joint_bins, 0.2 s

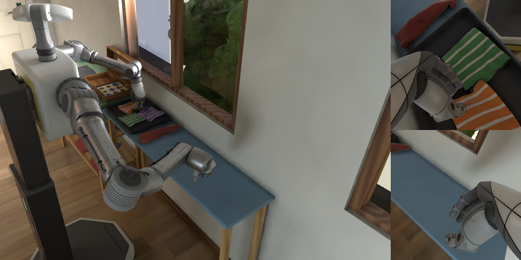R joints -20 75 -3 122 78 -40 7, 437 -454 142, -8 25 -97, 95 31 0, 30, tips 15 27 134, 26 74 136, 7 74 135, -11 43 71. L joints 48 60 -66 96 80 -66 -47, 590 358 69, 0 44 -90, 0 90 44, 28, tips 15 -29 135, 26 -73 136, 7 -73 135, -11 -43 71. Torso joints 811. Base. Camera -286 -1313 1137, 52 64 -56, 79 -62 3

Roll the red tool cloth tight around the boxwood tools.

128 128 128 128 128 128 128 74 128 128 128 128 128 128 128 128 128 128 128 128 129 131 134 136 136 128 130 70 128 128 128 128 128 128 128 128 128 128 128 128 128 128 128 128
